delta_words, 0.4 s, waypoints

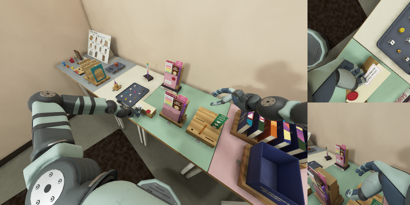R 277 360 339, -57 75 34, 47 -5 88, 50, tips 12 8 104, 20 70 105, 5 71 105, -9 34 55. L -99 611 476, 57 25 78, 14 -97 20, 0, tips 13 -33 104, 20 -42 105, 6 -41 105, -9 -34 52. Base. Camera 673, 0 75 66, 100 0 0

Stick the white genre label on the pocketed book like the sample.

R right 0 open 1t500500500i500500500m500500500r500500500 L left 1 down 1 near 1 open 1t502484494i498507497m498507496r500499496 B500500500
